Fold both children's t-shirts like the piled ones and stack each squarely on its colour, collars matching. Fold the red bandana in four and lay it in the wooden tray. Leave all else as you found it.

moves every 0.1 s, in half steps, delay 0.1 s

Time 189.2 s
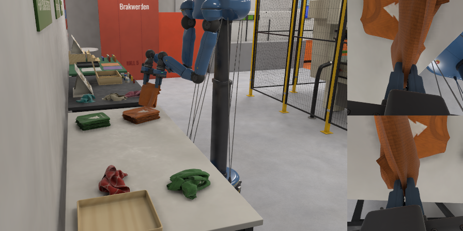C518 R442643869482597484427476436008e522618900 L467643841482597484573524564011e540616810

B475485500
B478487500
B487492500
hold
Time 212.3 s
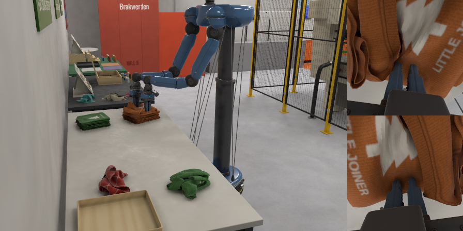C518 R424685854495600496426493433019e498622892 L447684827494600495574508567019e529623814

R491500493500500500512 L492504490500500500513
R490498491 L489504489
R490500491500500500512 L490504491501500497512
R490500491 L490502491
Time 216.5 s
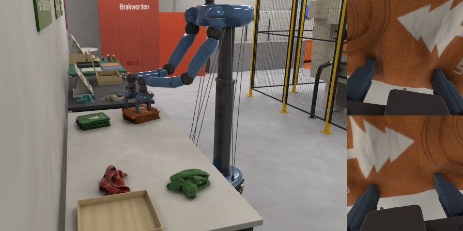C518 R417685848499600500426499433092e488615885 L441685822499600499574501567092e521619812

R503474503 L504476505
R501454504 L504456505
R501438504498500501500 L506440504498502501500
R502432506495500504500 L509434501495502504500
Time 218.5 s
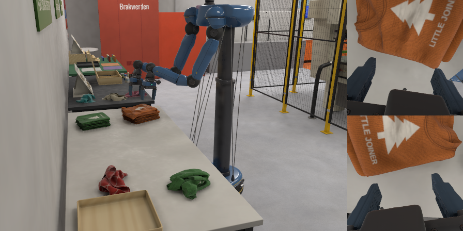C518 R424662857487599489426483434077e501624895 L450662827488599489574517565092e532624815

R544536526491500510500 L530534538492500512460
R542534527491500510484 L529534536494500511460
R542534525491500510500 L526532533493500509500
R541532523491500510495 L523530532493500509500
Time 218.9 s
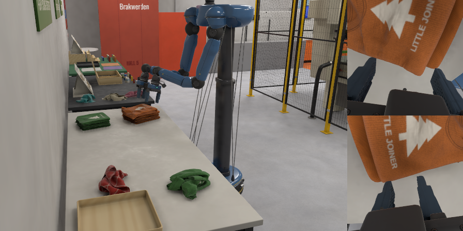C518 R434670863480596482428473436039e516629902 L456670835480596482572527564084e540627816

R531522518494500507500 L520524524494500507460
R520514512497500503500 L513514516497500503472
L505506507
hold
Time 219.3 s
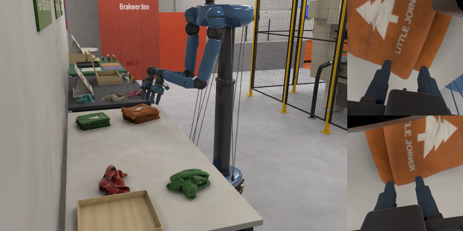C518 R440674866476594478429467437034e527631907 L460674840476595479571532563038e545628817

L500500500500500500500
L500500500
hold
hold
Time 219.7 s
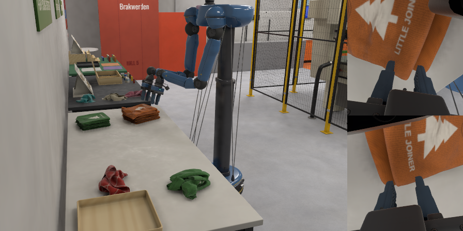C518 R439674866476595478429467437034e528631907 L460674840476595478570532563034e545628817

R503506501 L500504500502500499500
R500512500502500499500 L499510498
R500520500503500497500 L497518497503500497500
R500524500504500494500 L497526497504500494500
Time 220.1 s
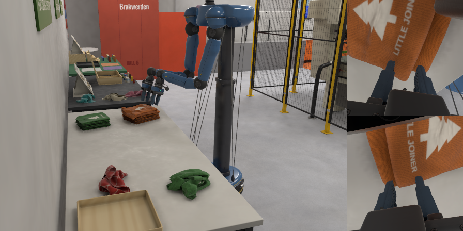C518 R440676866476595479429468437034e528631907 L460676840476595479571531563034e545628817

R500528500506500493500 L497528497504500494500
R498528501505498496500 L497528497505500496500
R497528499 L497528497503500497500
R499526498 L497526497
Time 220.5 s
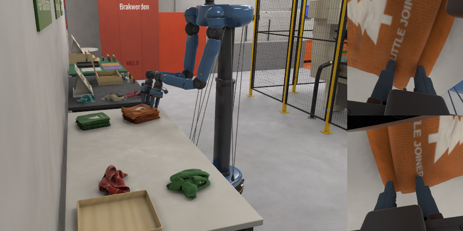C518 R439682866480596482429473435034e525631906 L459682839480596483572526564034e544628817

R499520498 L497520499
R499514498 L499512498
L500506500
hold
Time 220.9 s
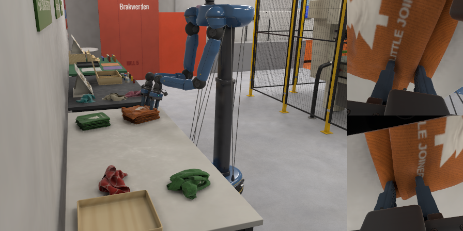C518 R439686866480596482429473435034e525631906 L458686839481597483572526564035e543627817

L500504500
R498502501502502499494 L500504500500500500493
hold
R499502498500500500500
hold
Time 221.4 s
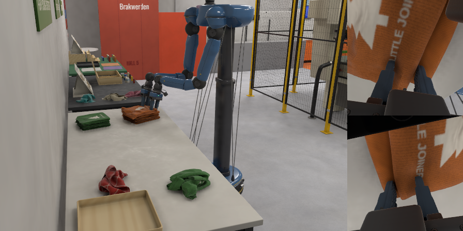C518 R439686866480596483428474436028e525631906 L458686839480596482572526564035e543628817

R500502500499500498497 L502502499
R500502500499500498490
R500500500500500500494 L502502499502500499491
R500502500 L499502498
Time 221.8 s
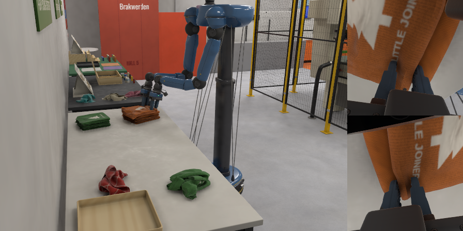C518 R439686866481596482428473436020e524631906 L458686839480596482572527564028e543628817

R497502497502500499494 L497502497499500498494
R494500496 L496502495
R494500496500500500490 L496502495502500499492
R494500496500500500492 L496500495502500499492
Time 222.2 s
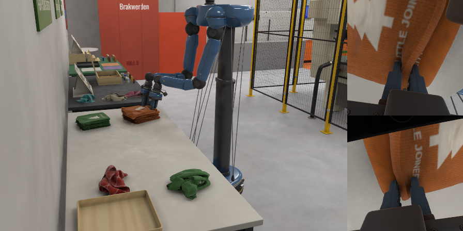C518 R439686865480597483428474436016e524630906 L457686838480596482572527564016e542627817

R493502494500500500494 L495502493499500498495
R493504494500498500495 L495502493499500498495
L495504493500500500495
R497508499501500497500
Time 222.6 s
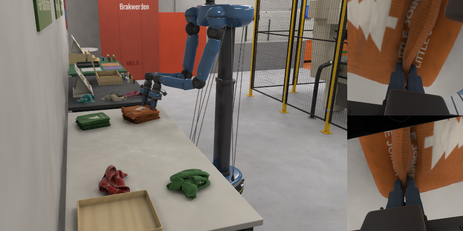C518 R438685864480596482428473436008e523630905 L457685838481597483572526564009e542627817

hold
hold
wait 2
R497506499500500500500 L497504497
R499502498 L497500497498500501500
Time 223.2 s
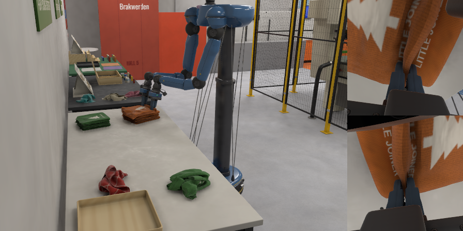C518 R437685864480596482428474436008e522630905 L457685837480597483572526564008e542627817

R500498500498500501500 L499496498
R501494502497500503500 L502492499497500503500
R501492504498500505500 L503492501495500504500
R503492503496500506500 L506492504495500504500
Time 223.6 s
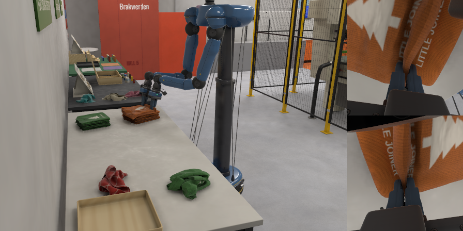C518 R437684864479596481428472436007e524631905 L456684837479596482572528564008e542628817

R505492507494500507500 L508492510494500507500
R508494510494500507500 L509494513495500508500
R509496512494500507500 L512496515495500508500
R507496512492500507500 L515498516494500507500
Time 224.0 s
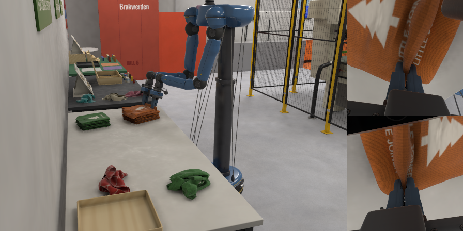C518 R438682866475594478430466437007e528631907 L458682839475594478570534563008e545628817

R507498512494500507500 L512498515494500507500
R507500512496500506500 L509500513494500507500
R508502510496500506500 L511502513495500504500
R507504508 L511502513497500503500
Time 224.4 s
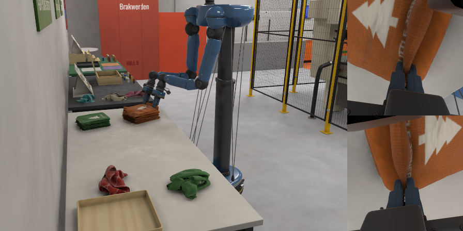C518 R440682868471592473432460439007e533631909 L460682842470592474568540561008e547629817

R507504508497500503500 L511504511497500503500
R505504509497500503500 L508504510497500503500
R505504507497500503500 L507504508
R503502503
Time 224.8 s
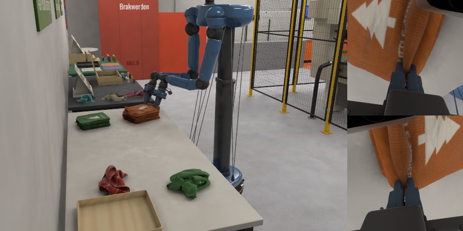C518 R442683870468590471433457440007e537631910 L462683845468590472567543560008e549629818

L503502501
L501500502498500501500
L500500500
hold
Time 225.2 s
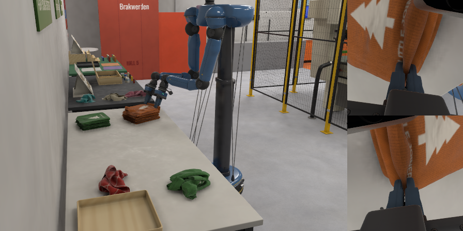C518 R442683870467590470433456440007e538631911 L463683845467590471567544560008e549629818

hold
R501500502500500500521 L500500500500500500520
hold
R500500500
hold
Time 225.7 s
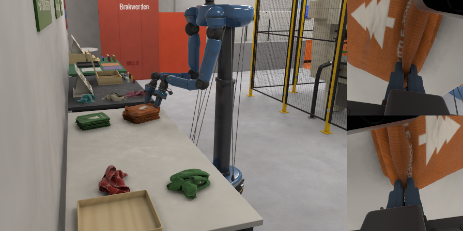C518 R442683871467590470433456440007e538631911 L463683845467590471567544560017e549629818

hold
hold
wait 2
R501498502 L503496501
R503492503502500499500 L503492503502500499500
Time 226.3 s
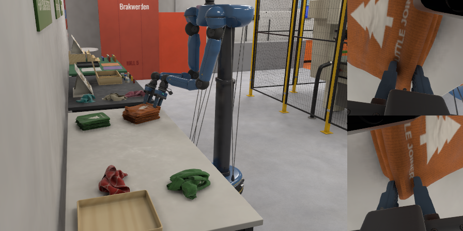C518 R442683871467590470433456440028e538631911 L463683845467590471567544560028e549629818

R506482504503500497500 L506484504503500497500
R506472504503500497500 L506472504505500496500
R501466504505500496496 L503464501505500496495
R497462497506500493500 L498462494506498493496
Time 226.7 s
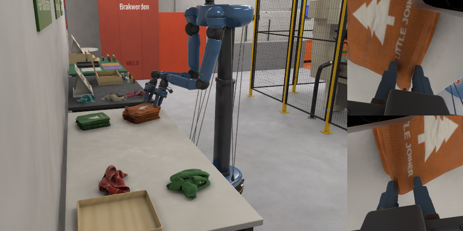C518 R443680871469591472433458439028e538631911 L464680846469591473568541561028e549629818

R489462489506500493491 L491462488505498492492
R485468484506500493500 L487468484505500492500
R482476481505500492472 L481478479506500493477
R479486478505500492500 L479486478506500493500
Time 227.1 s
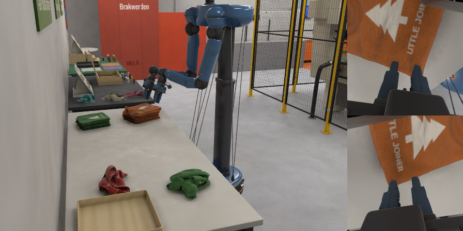C518 R441672870473593476431464438019e531631909 L463672844474594477570535563024e546628818

R475492475506500493500 L478492476504500494500
R473494474507500495500 L475496473505500496500
R476496477505500496500 L475496475503500497500
R483498483 L481498484503500497500
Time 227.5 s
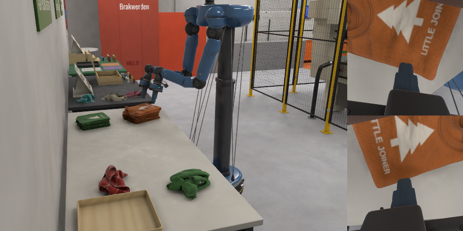C518 R436670864478596481429470436000e521630905 L457670839478596481571529564000e542627817

R491498488501500497500 L490498491
R496498495 L496498495
hold
hold
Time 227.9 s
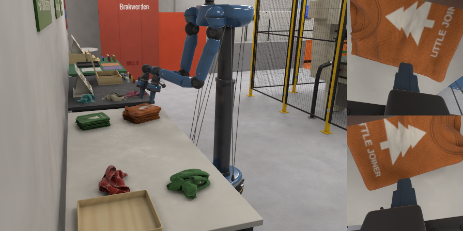C518 R433669862480596482428473436000e517629903 L455669836479596482572527564000e540627817

hold
R496500495
R489500487 L501498497
R478502476503500497500 L500494496
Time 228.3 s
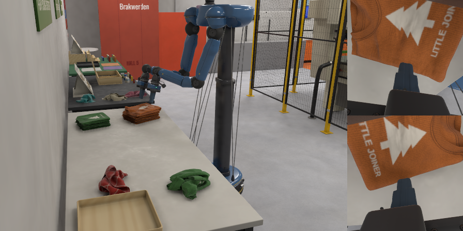C518 R433669861479596482428473436000e517629902 L455669836479596482572528564000e540627817

R469504469 L502494493501500497500
R465504464503500497500 L502494493
R465506464504500494500 L501492491
R465508464504500494500 L501492491
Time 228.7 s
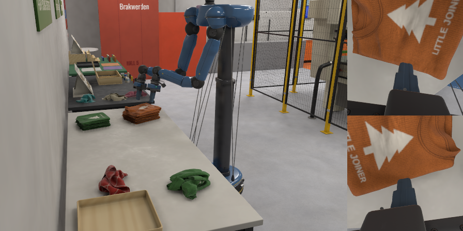C518 R427670855482597484428475435000e509627898 L455668835480596482572526564000e540627817

R467510465503500497500 L502492493
R468510467503500497500 L502492493502500499500
R469512469503500497500 L502492493
R469516469505500496500 L502492493
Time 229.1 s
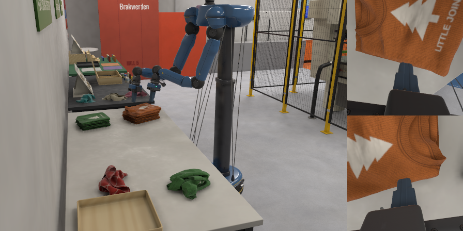C518 R419673848486598487427480435000e498622892 L455667833480597483572526565000e540627816

R469520469504500494500 L502492493499500498500
R471526470506500493500 L501492491
R475532473506500493500 L501492491
R476532477504500494500 L501492491502500499500
